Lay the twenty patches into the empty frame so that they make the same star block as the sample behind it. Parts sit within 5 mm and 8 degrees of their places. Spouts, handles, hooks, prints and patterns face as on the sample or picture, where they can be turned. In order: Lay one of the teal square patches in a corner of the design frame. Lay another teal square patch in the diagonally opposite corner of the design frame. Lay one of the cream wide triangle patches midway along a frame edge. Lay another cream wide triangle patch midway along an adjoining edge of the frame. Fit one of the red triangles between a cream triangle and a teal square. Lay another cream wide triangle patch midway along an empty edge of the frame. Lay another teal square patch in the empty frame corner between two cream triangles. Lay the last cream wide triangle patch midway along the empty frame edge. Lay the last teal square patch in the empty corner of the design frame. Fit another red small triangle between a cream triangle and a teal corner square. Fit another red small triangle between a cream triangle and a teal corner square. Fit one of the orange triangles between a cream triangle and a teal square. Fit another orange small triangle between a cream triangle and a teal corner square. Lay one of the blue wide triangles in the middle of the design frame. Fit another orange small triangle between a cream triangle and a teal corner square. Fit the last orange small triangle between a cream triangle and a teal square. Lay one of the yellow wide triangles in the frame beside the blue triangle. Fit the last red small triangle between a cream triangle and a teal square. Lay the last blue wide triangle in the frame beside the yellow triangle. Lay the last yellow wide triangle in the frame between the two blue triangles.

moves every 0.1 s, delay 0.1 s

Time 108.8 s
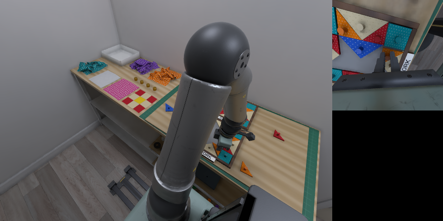C545 R566656338500600500466500406012e521525308

R501500500
R501501500500499500500
hold
R500502501
R500504501
R500506500
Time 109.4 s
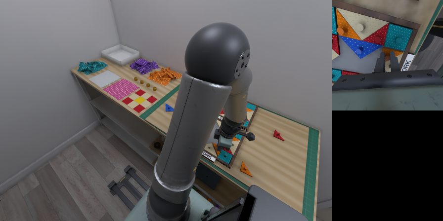C545 R567657338500600500467500406012e521526309

R500505498
R499504497
hold
hold
hold
R500500500500500500518
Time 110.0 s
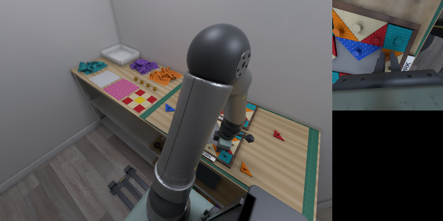C545 R566659338500600500467500406012e522526310

hold
hold
hold
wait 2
R504492496
R510484490
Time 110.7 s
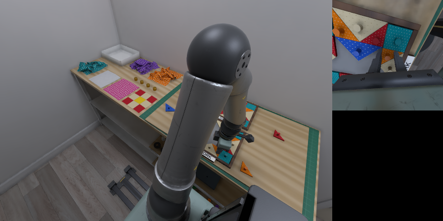C545 R566659337500600500467500406030e522526310

R519485482
R527491475
R531496471
R533499469
R532502470
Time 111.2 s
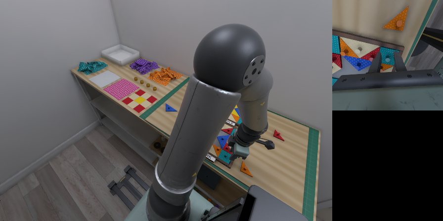C545 R579653325500600500467500406030e524525304

R529503473
R522505480
R514507487
R506505494
hold
